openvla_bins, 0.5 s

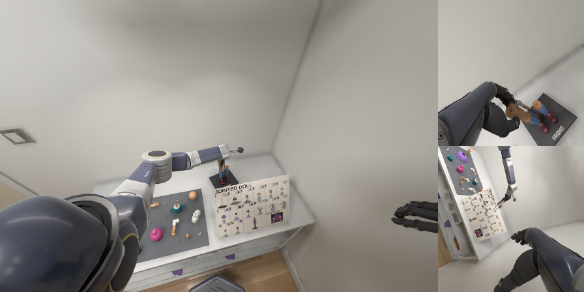R 456 200 305, 27 54 80, -62 -53 57, 96, tips 15 -12 123, 21 106 124, 4 106 125, -13 107 122, -28 104 102. L 9 100 907, 1 73 68, 22 67 -71, 24, tips 15 -26 124, 24 -66 125, 7 -65 126, -10 -43 56, -22 -42 51. Base. Camera 909, 0 -74 -68

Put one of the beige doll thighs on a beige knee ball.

128 128 128 128 128 128 255 128 128 128 128 128 128 128 128 128 128 128 128 128 128 128 128 128 128 128 128 128 86 127 144 131 129 118 130 128 118 130 128 128 128 128 128 128 128 128 128
